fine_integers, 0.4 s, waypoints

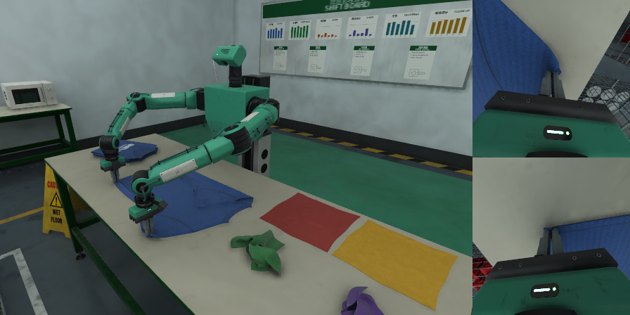R 670 -278 815, 0 -1 -100, -100 -5 0, 6. L 767 238 815, 0 0 -100, 100 5 0, 3. Base. Camera 1148 1065 1459, -67 -64 -37, -70 72 0
66975,-27794,81452,22725,-21614,45,578,76673,23839,81476,21648,22764,-81,348,0,0,0

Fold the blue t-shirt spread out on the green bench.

66720,-27882,81147,22529,-21752,-76,0,76332,23860,81249,21629,22760,-95,80,9,-1,0
